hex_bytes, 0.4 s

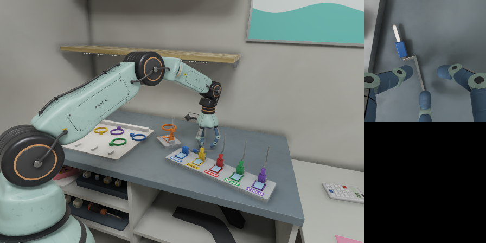R 125 454 934, 0 100 -1, 69 1 72, 40, tips 0 -28 147, 24 14 147, -24 14 147. Base. Camera 487, 1 35 94, 100 -4 0

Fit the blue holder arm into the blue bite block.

80C7C07B88008007C8CB88008548007C07D17FF8357E5800800800800
